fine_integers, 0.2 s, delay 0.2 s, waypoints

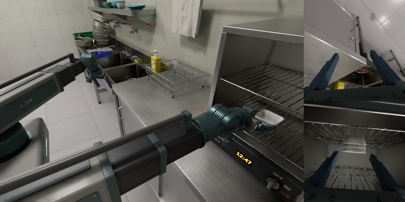R 832 -170 1062, 91 1 -40, -1 100 0, 80. L 483 644 943, 29 31 -91, -74 68 0, 80. Camera 292 -373 1431, 41 74 -53, 87 -49 -3
83192,-16991,106240,-69,19871,54,8000,48301,64445,94274,-10988,25003,2422,8000

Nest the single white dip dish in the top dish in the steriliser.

74784,-17054,106330,-78,20036,53,8000,48261,64454,94217,-10997,25008,2356,8000
